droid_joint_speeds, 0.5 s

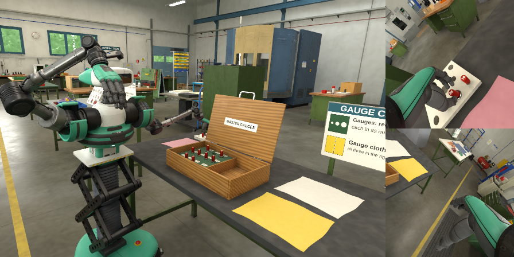R joints 144 52 -88 96 -84 98 -135, 470 -210 441, 0 0 -100, 100 0 0, 96, tips 15 -12 123, 21 106 124, 4 106 125, -13 107 122, -28 104 102. L joints 147 140 -96 89 49 -77 4, 130 786 64, 0 0 -100, -49 -87 0, 26, tips 15 -26 124, 24 -67 126, 6 -67 125, -10 -41 66, -21 -39 60. Torso joints 224. Base. Camera 1242 -667 573, -64 73 -25, 75 66 3

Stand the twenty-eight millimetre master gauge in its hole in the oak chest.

[0.00, 0.00, 0.00, 0.00, 0.00, 0.00, 0.00, 0.00, 0.000, 0.000, 0.000, 0.000, 0.000, 0.000, 0.000, 0.000, 0.000, 0.000, 0.000, 0.000, 0.000, 0.000, 0.000, 0.00, 0.02, -0.03, -0.01, 0.00, 0.04, 0.00, 0.73, 0.000, 0.000, 0.000, 0.000, 0.000, 0.000, 0.000, 0.000, 0.000, 0.000, 0.000, 0.000, 0.000, 0.000, 0.000, 0.000, 0.000, 0.000, 0.000]
